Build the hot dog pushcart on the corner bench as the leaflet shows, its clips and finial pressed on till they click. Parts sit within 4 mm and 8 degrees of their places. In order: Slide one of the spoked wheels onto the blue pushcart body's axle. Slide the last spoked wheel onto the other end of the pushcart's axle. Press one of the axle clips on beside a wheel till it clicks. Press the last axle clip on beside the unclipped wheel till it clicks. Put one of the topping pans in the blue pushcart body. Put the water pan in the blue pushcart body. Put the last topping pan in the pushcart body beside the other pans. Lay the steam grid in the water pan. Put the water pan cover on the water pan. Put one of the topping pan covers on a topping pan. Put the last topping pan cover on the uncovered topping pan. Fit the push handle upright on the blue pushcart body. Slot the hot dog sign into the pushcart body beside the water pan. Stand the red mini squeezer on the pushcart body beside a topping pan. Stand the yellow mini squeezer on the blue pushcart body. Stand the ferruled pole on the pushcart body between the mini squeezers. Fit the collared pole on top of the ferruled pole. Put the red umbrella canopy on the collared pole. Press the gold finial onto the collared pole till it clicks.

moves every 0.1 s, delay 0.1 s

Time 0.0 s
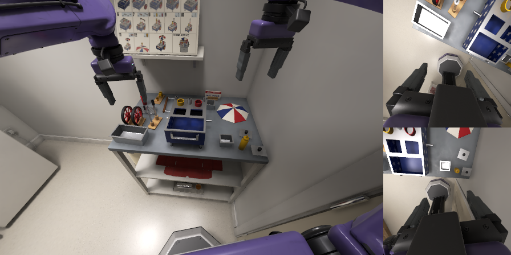C546 R549543345500600500599500515094e573507266 L448562341500600500599500515094e429512259 E491546

hold
B502500503
B505500512
B511500524
L498501501 B517501537
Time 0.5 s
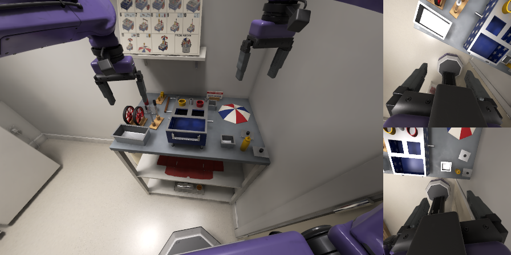C546 R549543345500600500599500515094e573507266 L448562341500600500599500515094e428512260 E491546

R497501503 B522501548
B525501556
R497500501 L498500500 B529502563
B532502571
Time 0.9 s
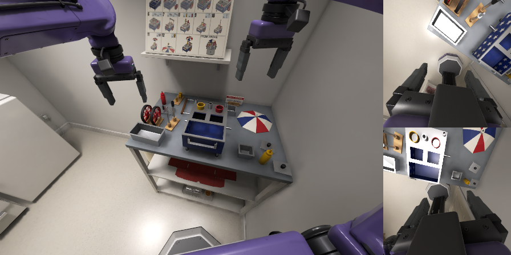C546 R549543345500600500599500515094e574507263 L448562341500600500599500515094e430512259 E491546

L498500500 B534502574
B535503576
B536503578
B535503575
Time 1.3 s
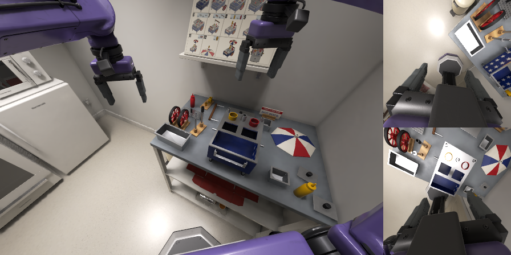C546 R549543345500600500599500515094e574507262 L448562341500600500599500515094e430512259 E491546

B533502570
L500499498 B530502565
B527502560
B524501551
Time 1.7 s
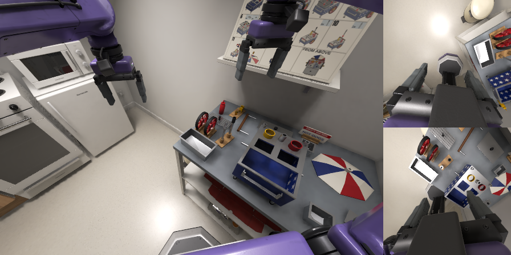C546 R549543345500600500599500515094e574507263 L448562341500600500599500515094e430512259 E491546

B519501539
B513501529
R503499498 L502499499 B508501519
L503498498
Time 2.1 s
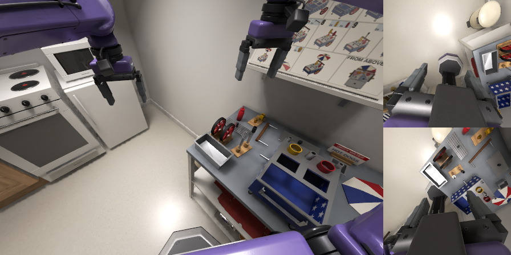C546 R549543345500600500599500515094e573507265 L448562341500600500599500515094e429512259 E491546

B501500502
B500500502
B501500504
B502500506
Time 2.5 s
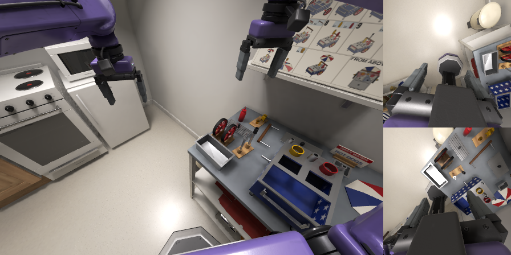C546 R549543345500600500599500515094e572507267 L448562341500600500599500515094e428512260 E491546

R499500500 B504501508
B504501509
B504501510
B505501511
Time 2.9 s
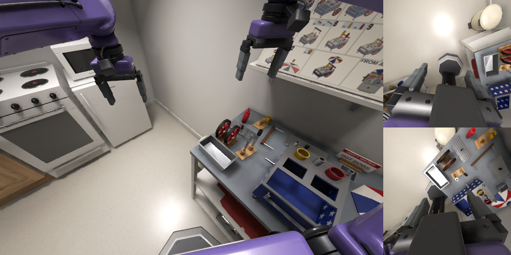C546 R549543345500600500599500515094e573507266 L448562341500600500599500515094e429512259 E491546

B506501512
B506501512
B506501513
B507501515
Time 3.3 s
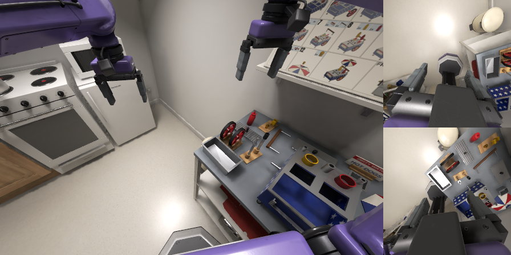C546 R549543345500600500599500515094e573507266 L448562341500600500599500515094e429512259 E491546

B508501516
B508501516
B508501515
B508501516
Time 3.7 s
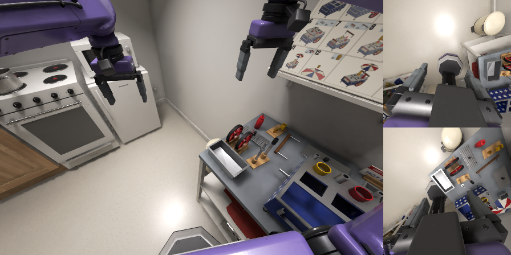C546 R549543345500600500599500515094e573507266 L448562341500600500599500515094e429512259 E491546

B508501517
B508501517
B508501517
B507501517
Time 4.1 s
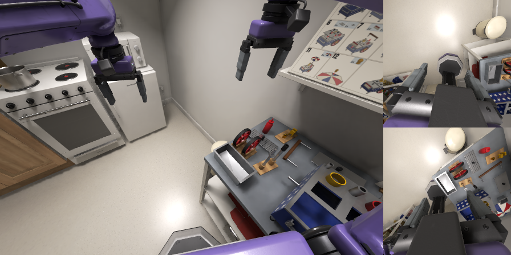C546 R549543345500600500599500515094e573507266 L448562341500600500599500515094e429512259 E491546

B507501517
B508501517
B508501516
B507501514
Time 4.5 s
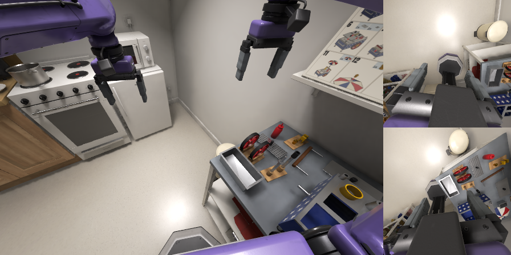C546 R549543345500600500599500515094e573507266 L448562341500600500599500515094e429512260 E491546

B506501514
B506501514
B506501513
B505501511
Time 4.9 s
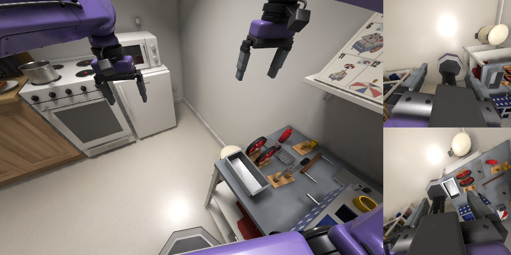C546 R549543345500600500599500515094e573507266 L448562341500600500599500515094e429512260 E491546

B504501510
B504501510
B503501509
B503501506
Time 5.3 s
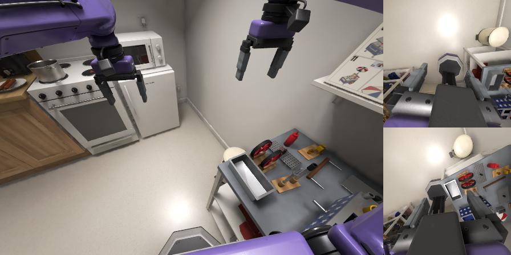C546 R549543345500600500599500515094e573507266 L448562341500600500599500515094e429512259 E491546

B502501505
B501501504
hold
hold
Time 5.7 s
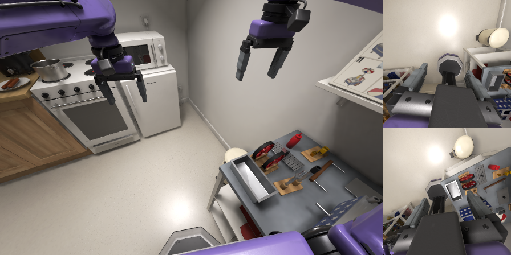C546 R549543345500600500599500515094e573507266 L448562341500600500599500515094e429512259 E491546

hold
hold
hold
hold
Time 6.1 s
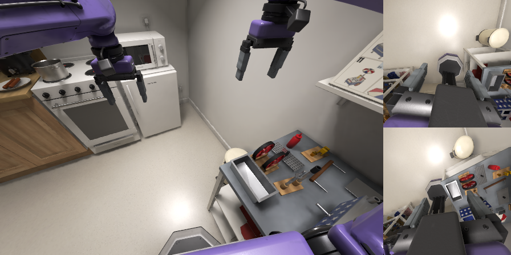C546 R549543345500600500599500515094e573507266 L448562341500600500599500515094e429512259 E491546

hold
B500500500
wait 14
E497500
E479498
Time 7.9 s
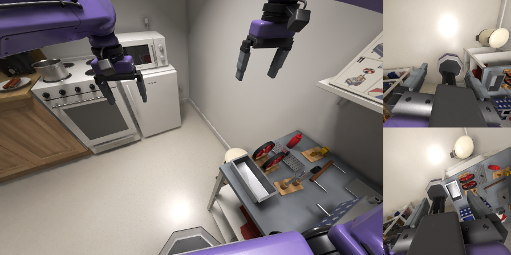C546 R549543345500600500599500515094e573507266 L448562341500600500599500515094e429512259 E491546

E450495
E421492
E407490
E415491
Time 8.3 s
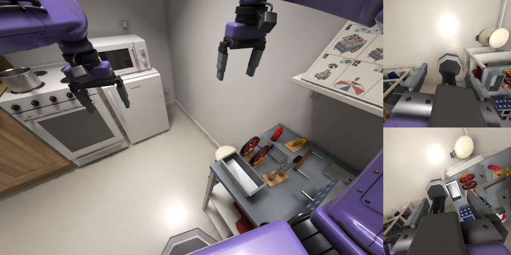C545 R529543351500600500595500531094e565507278 L431562331500600500595500531094e425512247 E482545

E442494
hold
hold
hold
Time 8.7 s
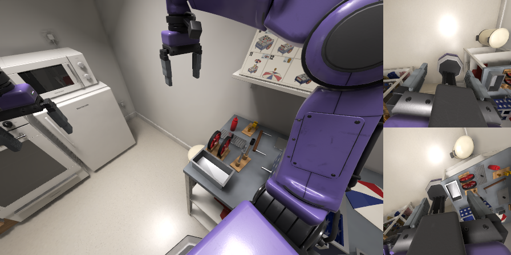C543 R493544354500600500582500557094e548508294 L404563305500600500582500557094e423513224 E465543

hold
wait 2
B500500499
B496500490
B489500473
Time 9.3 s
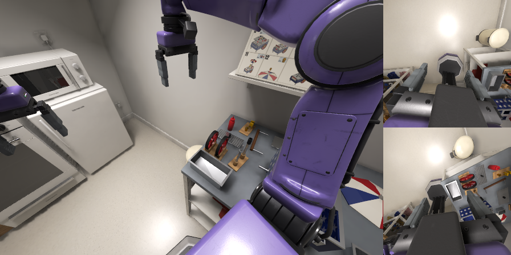C543 R491544354500600500581500559094e548508295 L403563304500600500581500558094e423513223 E464543

R503499499 L503499500 B483501458
B480501452
R505499499 B481501456
B486500470
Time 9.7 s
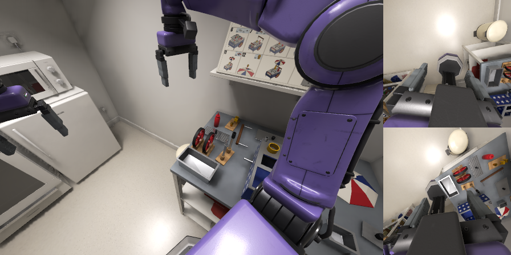C543 R491544354500600500581500558094e548508295 L403563304500600500581500558094e423513223 E464543

B494500486
R493501501 L494502500 B501500489
B504500476
R500501502 L500501502 B506500457
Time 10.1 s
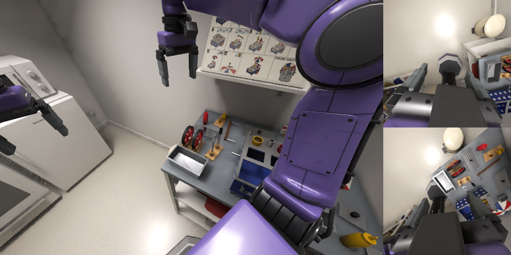C543 R491544354500600500581500559094e548508295 L403563304500600500581500558094e423513223 E464543

L505499502 B508499443
B510499434
R502500501 B511499430
R499500500 B511499430
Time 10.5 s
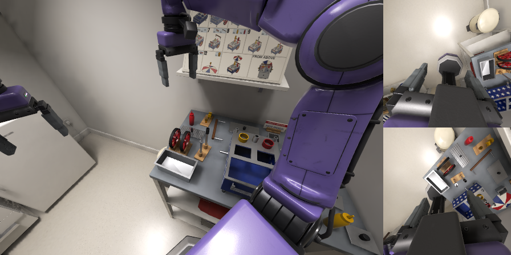C543 R491544354500600500581500558094e547508295 L403563304500600500581500558094e422513223 E464543

B511499432
B510499439
B508500450
B505500466
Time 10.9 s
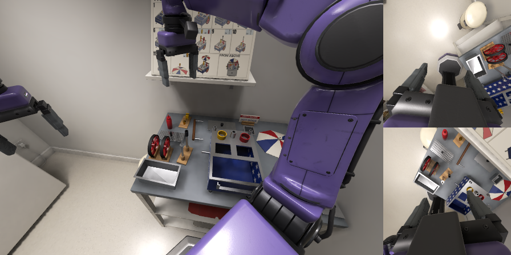C543 R491544354500600500581500558094e548508295 L403563304500600500581500558094e423513223 E464543

R498499498 B503500482
L498500497 B501500492
R497499498 B500500489
L499500499 B500500477
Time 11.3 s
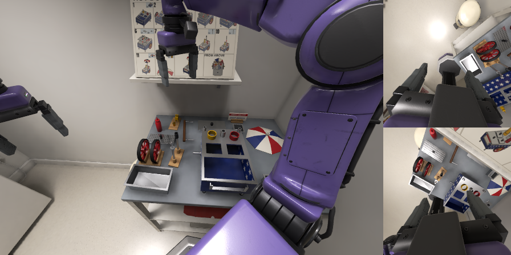C543 R491544354500600500581500559094e548508295 L403563304500600500581500558094e423513223 E464543

R502500501 B500500463
L503499502 B500500451
R503500501 B500500442
B500500435
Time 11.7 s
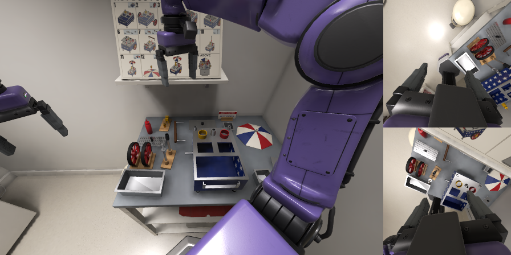C543 R491544354500600500581500558094e548508295 L403563304500600500581500558094e423513223 E464543

R501500499 L500500500 B500500429
B501500424
L501500501 B501500422
B500500423
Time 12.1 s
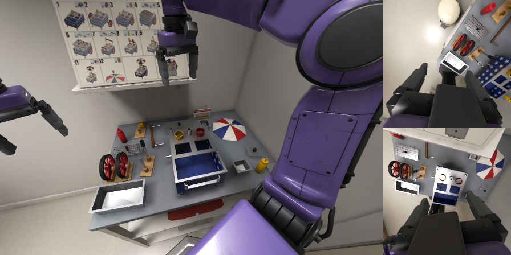C543 R491544354500600500581500558094e548508295 L403563304500600500581500558094e423513223 E464543

B500500426
B500500430
B500500437
L499500499 B500500446
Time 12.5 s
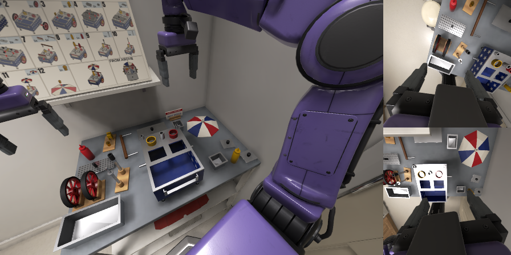C543 R491544354500600500581500558094e548508295 L403563305500600500581500558094e423513223 E464543

B501500456
B501500467
R498499499 B500500479
L498500498 B500500491
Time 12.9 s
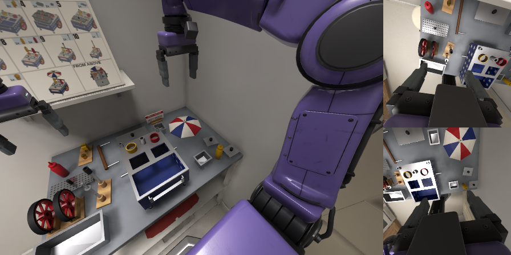C543 R491544354500600500581500559094e548508295 L403563304500600500581500558094e423513223 E464543

R498499499
R498500499
hold
hold
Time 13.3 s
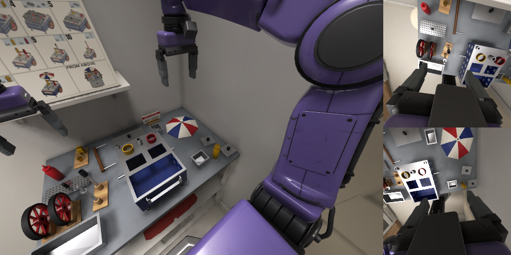C543 R491544354500600500581500559094e548508295 L403563304500600500581500558094e423513223 E464543

hold
hold
hold
hold
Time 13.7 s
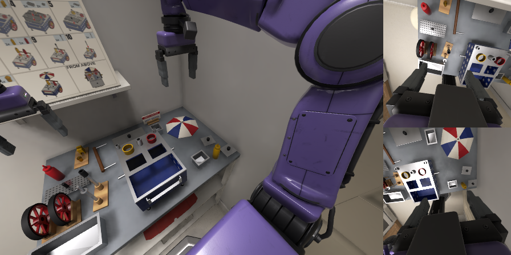C543 R491544354500600500581500559094e548508295 L403563304500600500581500558094e423513223 E464543

E509500
E532500
E561500
E582500
